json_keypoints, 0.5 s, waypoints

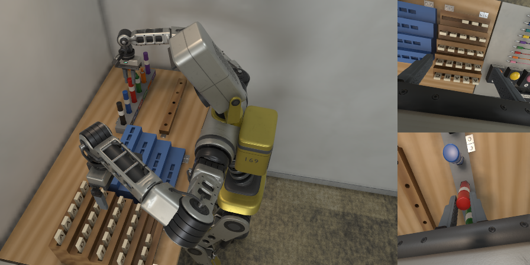R 550 -318 164, -1 14 -99, 100 6 0, 23. L 291 342 361, 0 0 -100, 0 100 0, 110. Base. Camera -73 776 1159, 17 -65 -74, -97 -26 0
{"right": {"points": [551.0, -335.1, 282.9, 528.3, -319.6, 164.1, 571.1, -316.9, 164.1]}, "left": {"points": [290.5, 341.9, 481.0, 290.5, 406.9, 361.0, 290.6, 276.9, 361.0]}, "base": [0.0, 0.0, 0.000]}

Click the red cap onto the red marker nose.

{"right": {"points": [551.1, -334.6, 269.0, 517.9, -320.7, 150.1, 581.6, -315.7, 150.1]}, "left": {"points": [290.4, 341.2, 480.8, 290.5, 406.2, 360.8, 290.6, 276.2, 360.8]}, "base": [-0.1, 0.0, 0.000]}
